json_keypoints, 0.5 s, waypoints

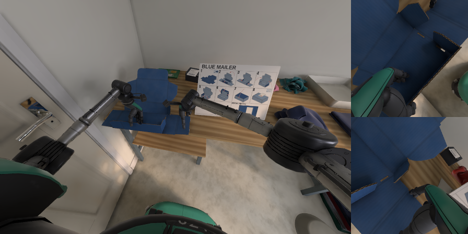R 563 78 813, -17 -4 -98, 94 28 -17, 96, tips 15 -12 123, 23 106 124, 6 106 125, -10 40 66, -22 39 60. L 474 333 828, -55 10 -83, -82 12 56, 66, tips 11 -23 121, 21 -106 124, 3 -102 127, -12 -107 121, -28 -103 103. Base. Head 12 42. Camera 119 16 1329, 66 15 -74, 21 -98 -2
{"right": {"points": [583.6, 82.6, 931.3, 508.3, 62.0, 823.3, 617.8, 94.3, 803.0], "thumb": [14.8, -12.0, 123.1], "index": [23.5, 105.9, 124.2], "middle": [5.7, 105.8, 125.4], "ring": [-10.1, 40.3, 66.3], "little": [-21.6, 38.9, 59.9]}, "left": {"points": [540.0, 320.7, 927.2, 438.7, 338.2, 851.9, 509.0, 327.4, 803.8], "thumb": [10.8, -23.1, 121.1], "index": [21.3, -105.9, 124.2], "middle": [2.8, -102.1, 126.7], "ring": [-12.2, -107.2, 121.4], "little": [-27.9, -103.4, 102.8]}, "base": [0.0, 0.0, 0.000], "head": [0.210, 0.741]}

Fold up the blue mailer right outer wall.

{"right": {"points": [506.7, 76.3, 968.9, 452.8, 61.3, 848.0, 564.1, 92.2, 849.8], "thumb": [14.8, -12.1, 123.4], "index": [24.7, 107.4, 123.9], "middle": [6.6, 105.9, 125.6], "ring": [-10.3, 40.1, 67.0], "little": [-21.1, 38.6, 60.0]}, "left": {"points": [540.6, 320.7, 917.0, 436.1, 338.6, 845.1, 508.5, 326.9, 793.1], "thumb": [16.9, -25.0, 121.4], "index": [21.3, -106.1, 124.3], "middle": [3.5, -113.4, 125.2], "ring": [-12.1, -107.3, 121.3], "little": [-28.1, -105.0, 102.4]}, "base": [-0.1, 0.2, -0.001]}
